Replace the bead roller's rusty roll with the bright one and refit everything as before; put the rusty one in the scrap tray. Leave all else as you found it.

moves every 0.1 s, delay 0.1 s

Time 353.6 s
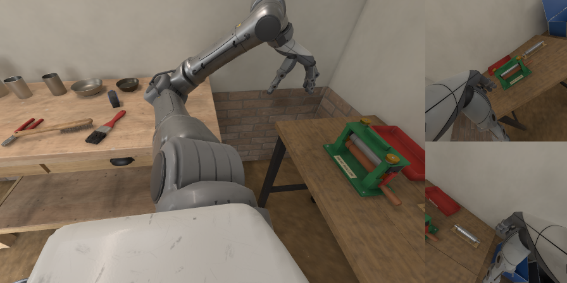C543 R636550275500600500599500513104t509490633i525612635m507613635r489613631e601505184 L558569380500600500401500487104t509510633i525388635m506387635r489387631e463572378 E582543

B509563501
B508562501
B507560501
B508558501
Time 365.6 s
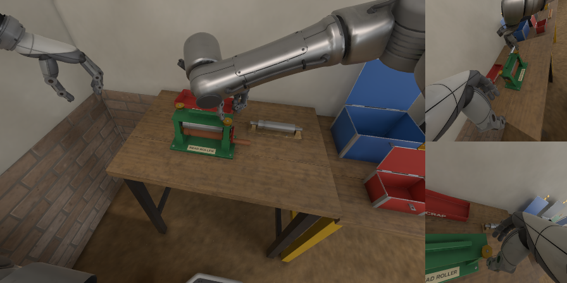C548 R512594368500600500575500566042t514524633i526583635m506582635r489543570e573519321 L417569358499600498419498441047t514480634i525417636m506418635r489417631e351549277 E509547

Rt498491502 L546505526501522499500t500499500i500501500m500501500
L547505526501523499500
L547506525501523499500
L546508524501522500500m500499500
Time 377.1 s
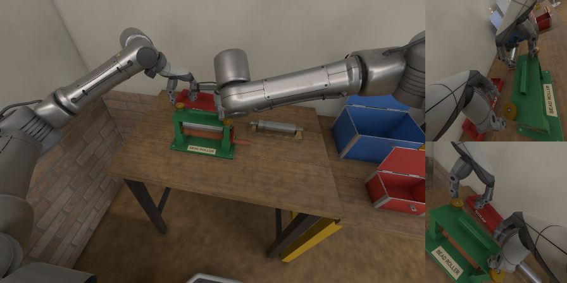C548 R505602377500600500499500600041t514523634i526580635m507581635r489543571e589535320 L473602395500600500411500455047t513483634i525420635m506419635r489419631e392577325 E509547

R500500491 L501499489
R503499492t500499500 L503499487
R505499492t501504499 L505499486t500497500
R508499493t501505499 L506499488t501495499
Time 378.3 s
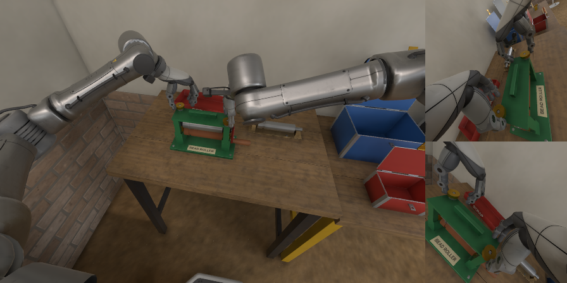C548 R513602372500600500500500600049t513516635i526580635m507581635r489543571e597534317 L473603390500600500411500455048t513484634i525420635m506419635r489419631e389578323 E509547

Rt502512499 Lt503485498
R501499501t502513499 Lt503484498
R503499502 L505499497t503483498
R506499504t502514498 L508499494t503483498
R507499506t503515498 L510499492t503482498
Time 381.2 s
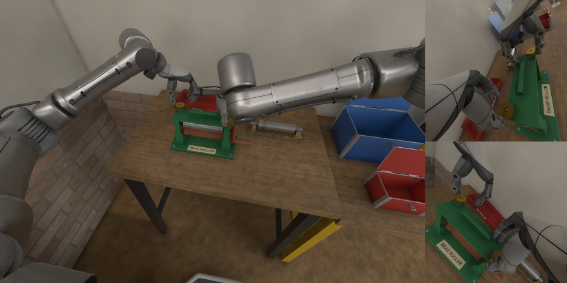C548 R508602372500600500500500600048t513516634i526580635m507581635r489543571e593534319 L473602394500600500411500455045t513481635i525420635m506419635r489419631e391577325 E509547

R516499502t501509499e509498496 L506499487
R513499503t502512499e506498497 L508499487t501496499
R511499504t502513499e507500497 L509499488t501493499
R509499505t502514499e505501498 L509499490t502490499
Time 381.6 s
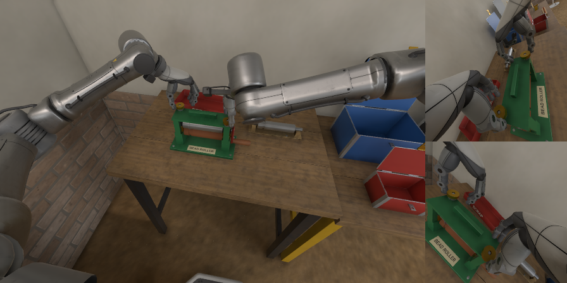C548 R514602372500600500500500600049t513515634i526580635m507581635r489543571e597534317 L474602389500600500411500455050t512486635i525420635m506419635r489419631e389578323 E509547

R507499506t502514499 L509499492t502488499
R504499506 L509499494t502487499
R502499507t502510499 L510499496t502487498
R499499507 L509498499t502488498
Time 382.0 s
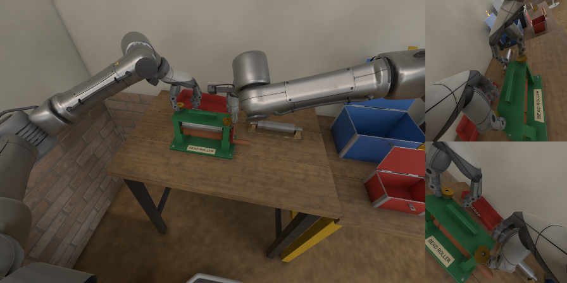C548 R516602375500600500499500600040t514524634i526580635m507581635r489543571e598534316 L477602386500600500411500455046t513482634i525420635m506419635r489419631e389579323 E509547

R496499507 L508498502t502490498
R494498506t500502500 L507499505t501494499
R492498505t500500501 L506499506
R490499503t499497501 L504499507t500501501
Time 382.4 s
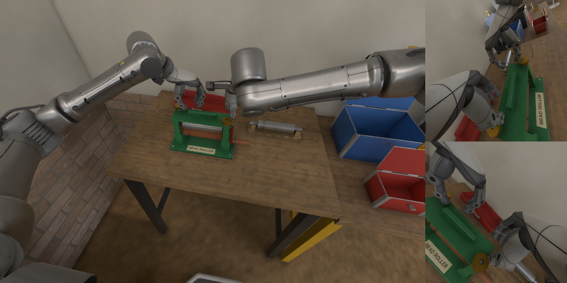C548 R514602378500600500499500600035t515529633i526580635m507581635r489543571e596534317 L480602387500600500411500455035t515471632i525420635m506419635r489419631e391579325 E509547

R489499501t499495500 L502499508t499505502
R488499499t499494500 L500498509t499508502
R487500497t499492500 L497499509t498509501
R487500495t498490501 L494499510t498510501
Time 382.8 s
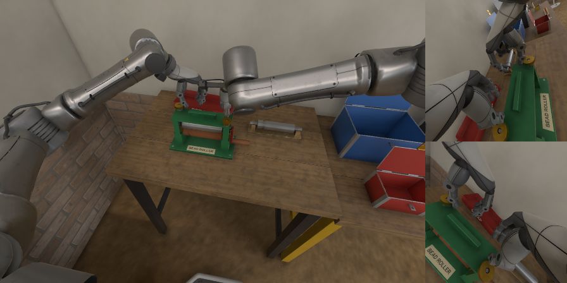C548 R510602379500600500499500600035t515529633i526580635m507581635r489543571e592534318 L481602391500600499411500455036t515472633i525420635m506419635r489419631e394578326 E509547

R487500493t498489501 L492500510t498512501
R489500492t498488501e491500503 L490500509t498514501
R493500491t498489501e493498502 L489500507t497515501
R496500490t498490501 L489500504t497516501
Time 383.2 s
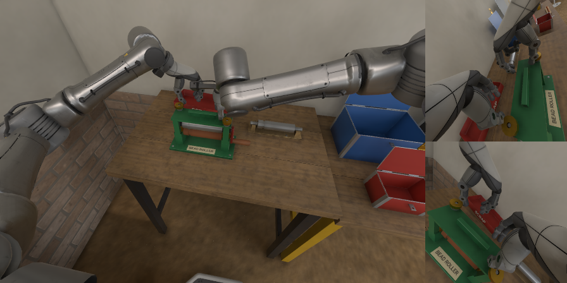C548 R505602377500600500499500600041t514523634i526580635m507581635r489543571e588534320 L478602396500600500411500455037t515473633i525420635m506419635r489419631e395577327 E509547

R499499490t499492501 L490500501t498515501
R502499491t500497500 L492500498
R505498493t501504500 L493499496t500498500
R508499494t501506500 L495498495t501492500
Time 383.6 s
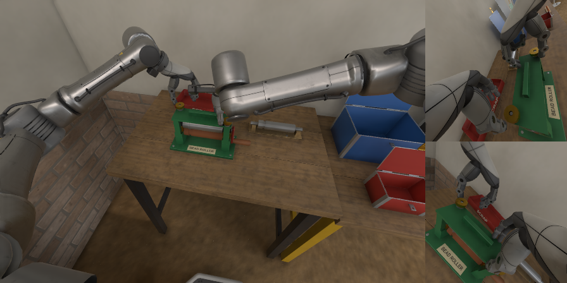C548 R505602374500600500499500600049t513515634i526580635m507581635r489543571e589534320 L474602397500600500411500455053t512489634i525420635m506419635r489419631e393577326 E509547

R510499495 L498498493t501491500
R512499496t501503500 L500499491
R516499498 L501499489
R517500500t501505499 L503499488
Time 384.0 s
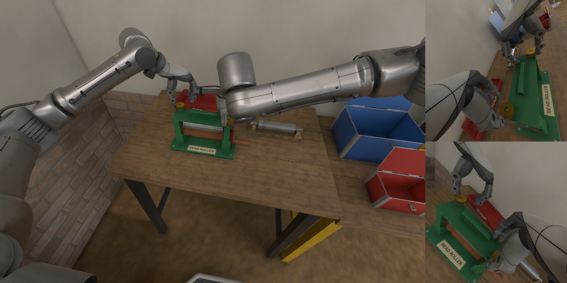C548 R508602372500600500500500600048t513516635i526580635m507581635r489543571e593534319 L473602394500600500411500455044t513480634i525420635m506419635r489419631e391577325 E509547

R516500502t501508499 L506499486
R511499502t502511499 L506499489t501496499
R506499501t502513499 Lt501493499
Rt502513499 L503500498t502491499
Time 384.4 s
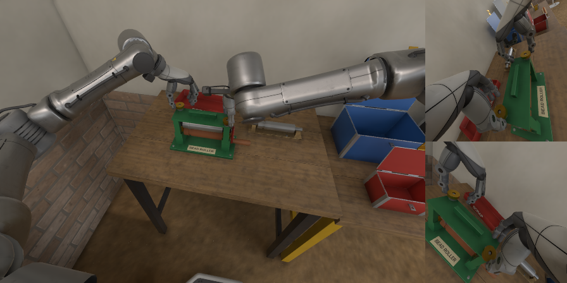C548 R513602372500600500500500600050t513515634i526580635m507581635r489543571e597534317 L473602390500600500411500455050t513486634i525420635m506419635r489419631e389578323 E509547

Rt502514498 Lt502490499
Rt502514498 Lt502488499
R503499502t503515498 L505499496t502488499
R506500504t503515498 L507500493t502487499
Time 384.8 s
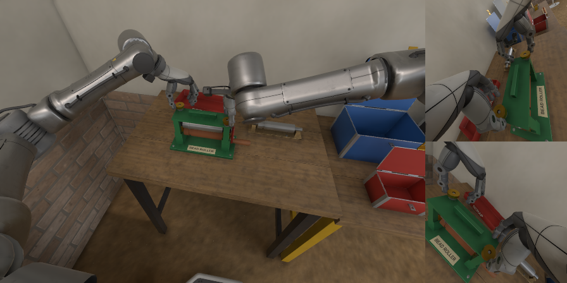C548 R513602372501600500499500600048t513516634i526580635m507581635r489543571e597534317 L473602390500600500411500455049t513485634i525420635m506419635r489419631e389578323 E509547

R507500505t503516498 L509500492t503485498
R506499506t503516498 L510500493
R504499507 L510499495t503484498
R501499508 L510499497t503484498
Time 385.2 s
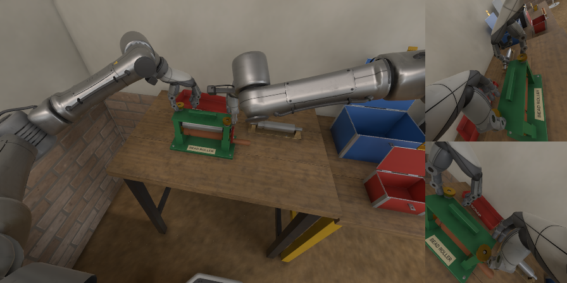C548 R516602374501600500499500600040t514524634i526580635m507581635r489543571e599534316 L476602387500600500411500455046t513482634i525420635m506419635r489419631e389578323 E509547

R498499508t501507499 L510499500
R496498507t500503500 L508498503
R494498506t500499500e490498504 L506498504t501496500
R492499504t499495501 L505499505t500501501
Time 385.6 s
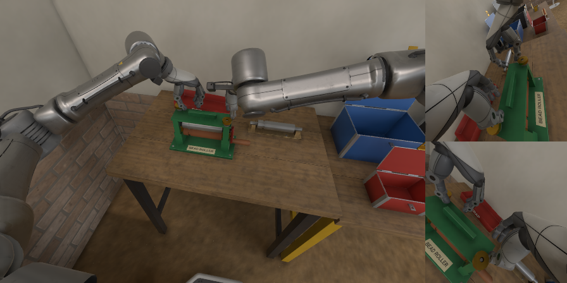C548 R515602377500600499499501600032t516532633i526580635m507581635r489543571e597535316 L479602387500600500411500455032t516468632i525420635m506419635r489419631e391579324 E509547

R491499503t498491501 L504499506t498509502
R491499501t498490501 L503498507t498510501
R489499499t498489501 L500498509t498511501
R486500497t498488501 L497499510t498511501
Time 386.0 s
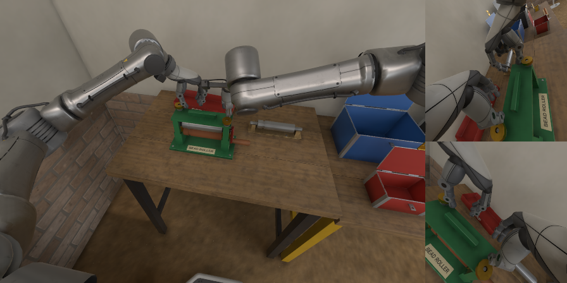C548 R511601379500600500499500600036t515529633i526580635m507581635r489543571e593534318 L481602390500600499411500455036t515472633i525420635m506419635r489419631e393578326 E509547

R485500494t498487501 L494499510t498511501
R487500492t498486501 L491500510t498513501
R490500491t497485501 L489500508t498515501
R493500490t498486501 L489500506t497516501
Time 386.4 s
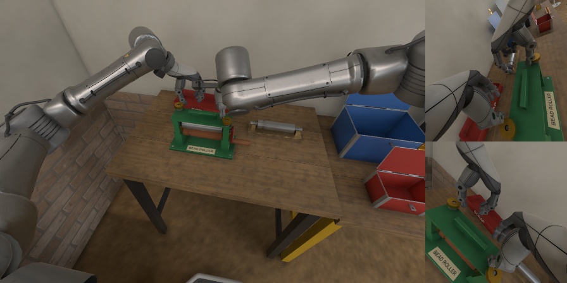C548 R506601378500600500499500600040t514525633i526580635m507581635r489543571e589534319 L479601395500600500411500455036t515472633i525420635m506419635r489419631e395577327 E509547

R496500490t498487501 L489500503t497517501
R499499490 L489500501t497516501
R502499491t499495501 L491500498
R505499493t501506500 L494499497t500498500
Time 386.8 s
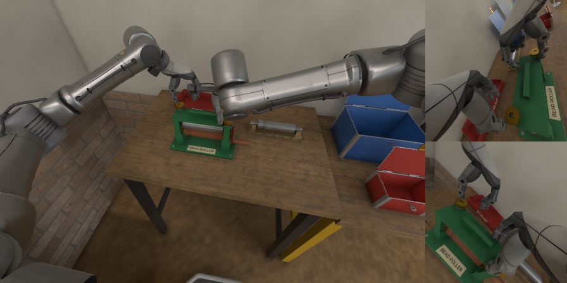C548 R504601374500600500499500600053t512511634i526580635m507581635r489543571e588534320 L474602397500600500411500455053t512489634i525420635m506419635r489419631e394577327 E509547

R508499494t502509500 L496499495t502491500
R511499495t501509499e507498497 L498499493t502490500
R512499496e510497496 L499499490
R515499497t501505499 L501499489
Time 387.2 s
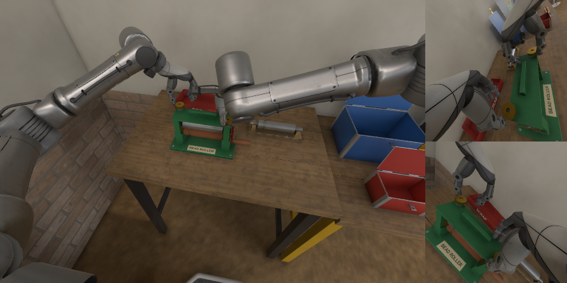C548 R507601372500600500499500600048t513517634i526580635m507581635r489543571e591534319 L473602395500600500411500455045t513481635i525420635m506419635r489419631e392577325 E509547

R516499500 L504499488
R516499502t501509499 L506499487t500498499
R514499503t502511499 L507499487
R511499504t502513499 L508499488t501493499
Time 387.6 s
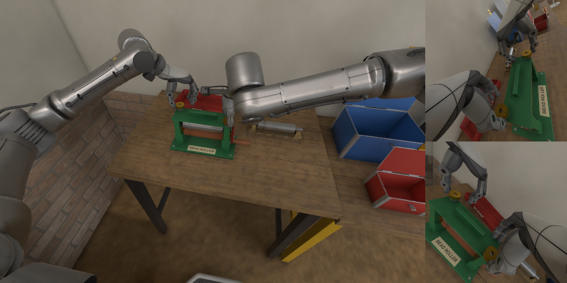C548 R513602372500600500500500600050t513514634i526580635m507581635r489543571e596533317 L473602390500600500411500455049t513485634i525420635m506419635r489419631e390577324 E509547

R508499505t502513499 L509499490t502490499
R506499505t502513499 L510499492t502489499
R504498506t502512499 L510499494t502488499
R502498507 L510499497t502487499
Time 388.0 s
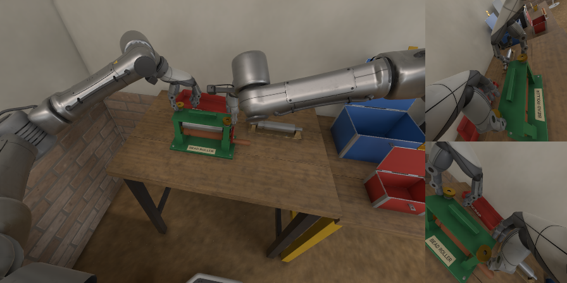C548 R516602374500600500499500600043t514521634i526580635m507581635r489543571e598534316 L476602387500600500411500455048t513484634i525420635m506419635r489419631e389578323 E509547

R499499508 L509499499t502488499
R496499507t501505500 L508498502t502489499
R494498506t500503500 L506498505
R492498505t500501500 L505499506t501496500
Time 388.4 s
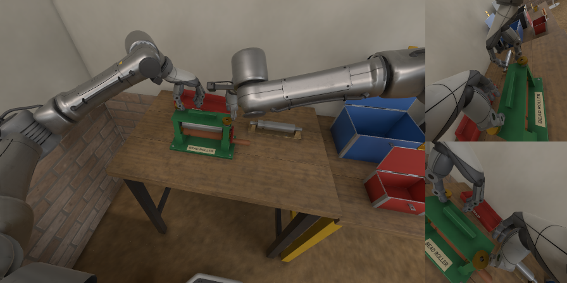C548 R515602377501600500499500600037t515527634i526580635m507581635r489543571e597534317 L479602387500600499411500455038t515474633i525420635m506419635r489419631e391579324 E509547

R490499504t500499500 L504499507t500499500
R488499502t499497500 L502499509t500502500
R487499499t499495500 L500499510t499504500
R486500497t499493501e486498505 L498499510t499506501
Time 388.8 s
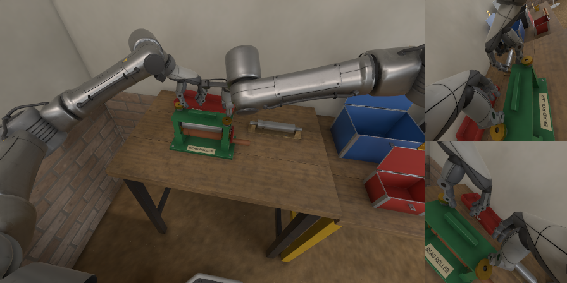C548 R511601379500600500499500600035t515529633i526580635m507581635r489543571e593534318 L480602390500600499411500455035t515470633i525420635m506419635r489419631e393578326 E509547

R486500495t498491501e489499504 L495499510t499508501
R487500493t498489501 L492499510t498510501
R489500492t498488501 L491499509t498512501
R492499491t498487501 L490500507t498514502
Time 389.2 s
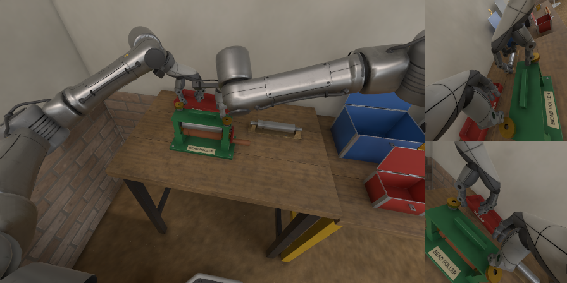C548 R506601377500600500499500600038t515527633i526580635m507581635r489543571e589534319 L479601395500600500411500455035t515471633i525420635m506419635r489419631e395577327 E509547

R495499491t498489501 L489500504t497515502
R498498491t499492501 L490500501t498513501
R502499491t500502500 L493499499
R505499493t501505500 L494498497t501497500
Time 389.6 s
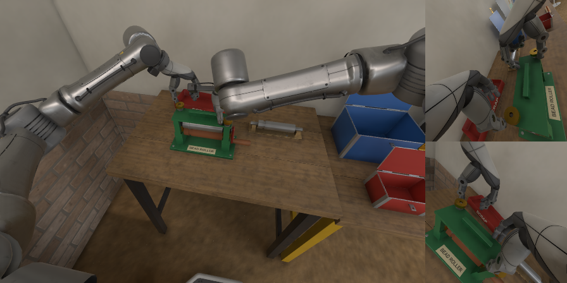C548 R504601374500600500499500600050t513514635i526580635m507581635r489543571e588534320 L474602397500600500411500455050t513486635i525420635m506419635r489419631e394577327 E509547

R508499494t501506499 L496498495t501493500
R510499495 L497499493
R513499496t501503500 L499499491
R515499498t501506500 L502499489
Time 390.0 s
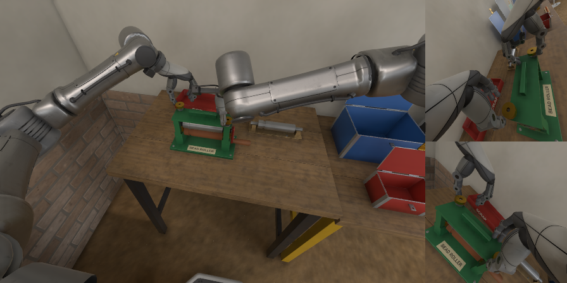C548 R507601372500600500500500600048t513516634i526580635m507581635r489543571e592534319 L473601395500600500411500455045t513481635i525420635m506419635r489419631e392577325 E509547

R515499500t501508500 L504499488t500499499
R513499501t502511499 L505499487t501497499
R509499502t502512499 L505499490t501494499
R504499501t502513499 Lt501492499
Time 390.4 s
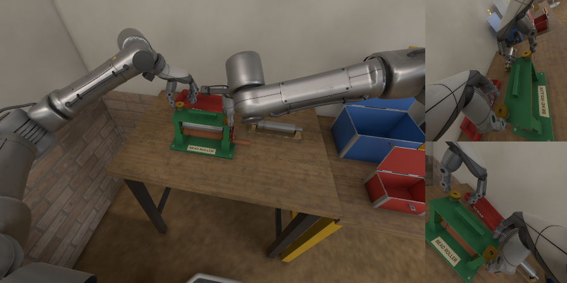C548 R513601372500600500500500600050t513515634i526580635m507581635r489543571e596534317 L473601390500600500411500455049t513485634i525420635m506419635r489419631e389577324 E509547

Rt502514499 Lt502490499
Rt502514498 Lt502489499
Rt503515498 Lt502488499
R498499495e497499501 L497499497t502487499
R495499486t503516498e497498501 L490500495t502487499
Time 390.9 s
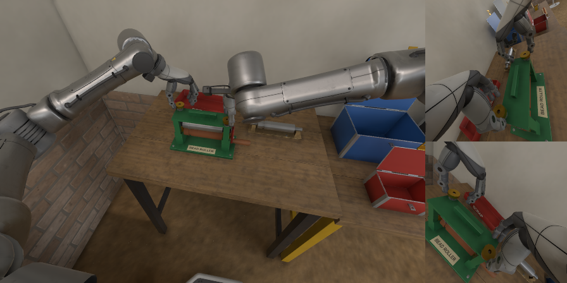C548 R513601372501600500499500600048t513517634i526580635m507581635r489543571e597534317 L473601390500600500411500455048t513484634i525420635m506419635r489419631e389577324 E509547

R495498486500508500500e493498503 L489499495501507500500t502488499
R497499492500518500500e483500507 L494498496501518500500t501494499r500501500
R499499498500524500500t499497501i500497500m500496500e477501509 L499499498500524500500t499503501i500503501m500504500r500504500
R500499500500527500500t499493501i500493500m500493500 L501499500499526500500t499507501i500506500m500507500r500508500
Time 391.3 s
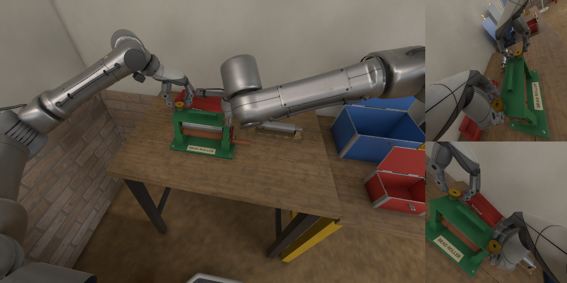C548 R511601367500600500512500599034t515530633i526580635m507581635r489543571e594533318 L469601388500600501406500466035t515471633i525420635m506419635r489419631e386576322 E509547

R501499499500520500500t499493501i500490500m500490500 L501499499500519500500i500510500m500510500r500510500
R501499498500509499500t500499500 L501498499500509500500i500506500r500505500
R500498498t501507499i500501499m500500499 Lt500502500i499505500m500505500r500505500
Rt500501500i500499500m500499500 L501498498t500498500i499501500m500501500r500505500
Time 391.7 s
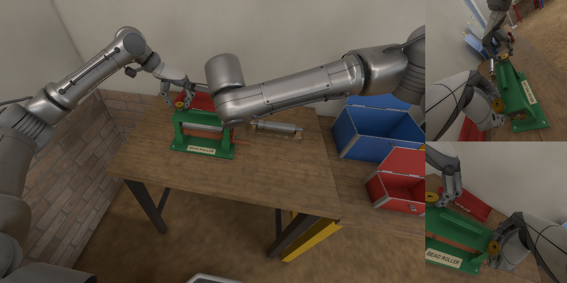C548 R512601367500600499538501592031t514524634i526571635m507571635r489543571e587533320 L469601388501600500400501493033t514478634i525428636m506429636r489428632e390575325 E509547

Rt500503500i500496500m500496500 Lt500493499i499503499m500501499r500505500
Rt500502501i500497501m500496501 Lt501488498i500505498m500503498
Rt501504500i500496500m500497500 Lt501486497i499507498m500504498
Rt500502500i499499500 Lt500490498
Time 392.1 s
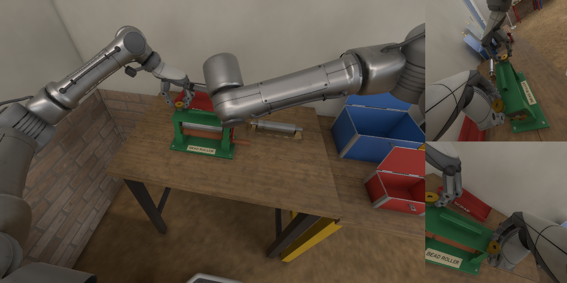C548 R511601367500600499539500592026t515527634i526569635m507569636r489543571e586533320 L469601388500600500400500493026t515472633i525430635m506429635r489433632e390575325 E509547

R501500498500490501500t500507498i499496499m500496498r500500499 L500499499500489500500t500490498i499508498m500505499r500502500
R501500498500474501500t501512497i499493498m500493497r500500497e523500492 L501499499500473500500t500490498i499509498m500506499
R501499498500463500500t501513497 L501499498500463501500t500490498r500502500
R500499498500460501500t500512497i499492498r500500497 L500499498501461500500t500490498
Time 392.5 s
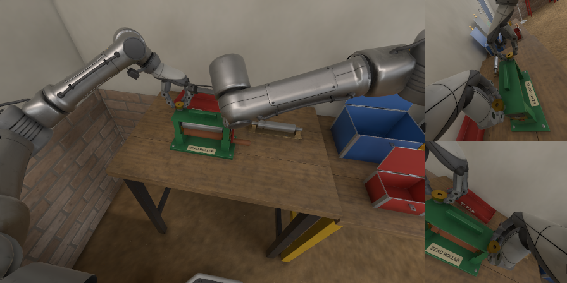C548 R511601367500600499522501598023t515529634i526570636m507568635r489544570e591533319 L469602388500600500403500475024t515471633i525430635m506430635r489435632e387575323 E509547

R499499498500460501500t500511497i499490497r500500497e531501486 L500499499501461500500t500489498
R499499498500460501500t500511497m500496498r500500497 L500499498500460500500t500489497
R497499498500459502500t500512497i498487496m500496499r500500497 L500499498500460500500t500488497
R496498497500459502500t500511498r500501497e510489492 L500499498501461500500t500488497m500504498
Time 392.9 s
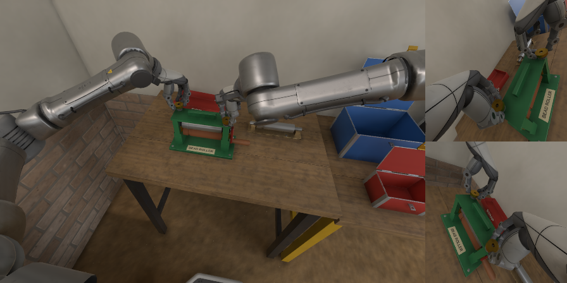C548 R512601368502600500463501593020t515531633i526571636m506564634r489544566e603532313 L469601388500600500434500424024t515472634i524431635m506431636r489436632e384578319 E509547

R497497496500468501500t500511498r500501497e504486495 L500498498501469500500t500488497
R498495497500482501500t500512497i499488497r500501497e500491498 L500496498500482500500t500488497
R498495497500492501500t500513497i499489498m501497499r500501498e498495500 L500496498500493500500t500489497
Rt500513496i498487496 Lt500489498
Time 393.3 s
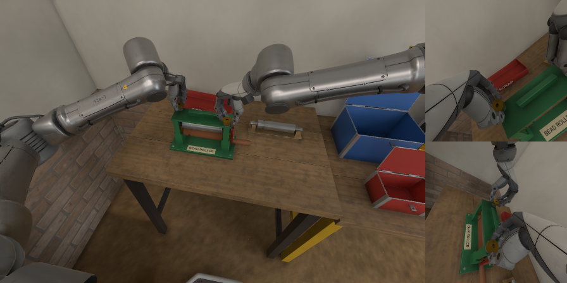C548 R512601368501600500426500568022t515530634i526571636m506565635r489545562e606528310 L469601388501600500474500404024t515471634i525431635m506431635r489436632e389582321 E509547

Rt500513496r499502499 L500498498500500501500t500489498
Rt500513496 Lt500488498
Rt500514497i499489497 Lt500489497
Rt500514497 Lt500488497
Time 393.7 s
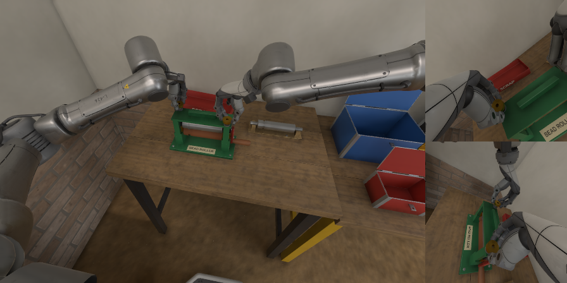C548 R511600368500600501425500566022t515529634i526570636m507565635r489547560e607527310 L469601388500600500475500403024t515472634i525431635m506431635r489436632e390582322 E509547

Rt500513497 Lt500488497
R500499497499502500500t500506499i499495499m500498500 L500496498t500488497
R500499498499505500500t500500499i499500500m499500500 L500493498t500488497
R500500498500505500500t500499500i499500500m500501500 L500491498t500488497
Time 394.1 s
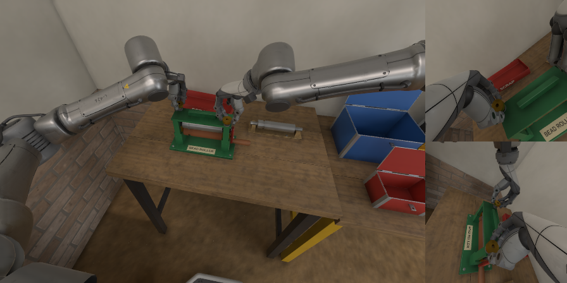C548 R511600368500600500425500566023t515529634i527570636m507566635r488547560e606527310 L469600388500600500475500403024t515471634i525431635m506431635r489436632e390581322 E509547

Ri499501500 L500491498t500489497
R501501498t500499500m501501500 L501493499500505500500t500489497
R501501499t500498500i500502500m500501500 L501495500500512500500t500488497
R501501499499505500500t499495499i500505499m500505499r500499501 L500497499500517500500t500488497
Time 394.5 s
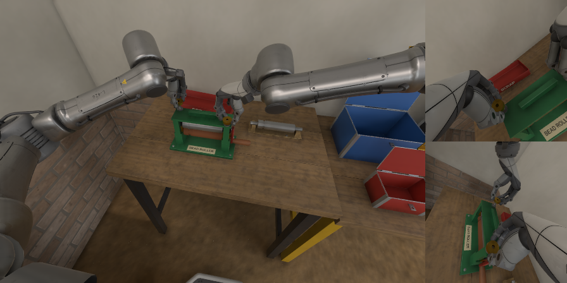C548 R511601368500600501428500569026t515527634i525572636m507568636r488547560e607528310 L469597388500600500472500404024t515471634i525431635m506431635r489436632e390580323 E509547

R500500499500512500500t499493500i500508499m500513499r500498505 L500499499500519500500t500488497
R500499499500517500500t499494500i500508500r501497507 L501499499500519499500t500488497
R501498499500518500500t499497500i500505500m500507500r501498507 L501498499500518499500t500488497
R501499499500517500500t500500501r500499506 L501498499500518500500t500488497
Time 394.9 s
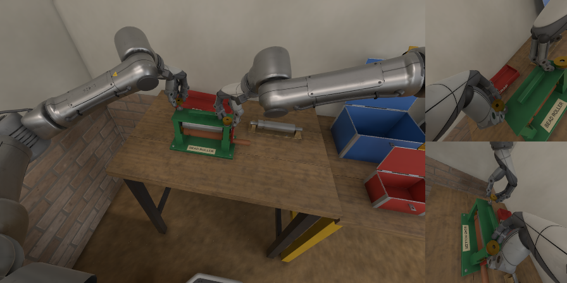C548 R511601368500600500439500579042t514521634i525579635m507579635r489545565e606531311 L469597388500600500447500415024t515471634i525431635m506431635r489436632e386578321 E509547

R500500498501517500500r500500504 L501498499501518500500t500488497
R500500498500527500500t500501500e487503508 L500498499500518500500t500488497
R500499498500541500500 L500499498500519500500t500488497
R500498499500536499500 L500499499500519500500t500488497
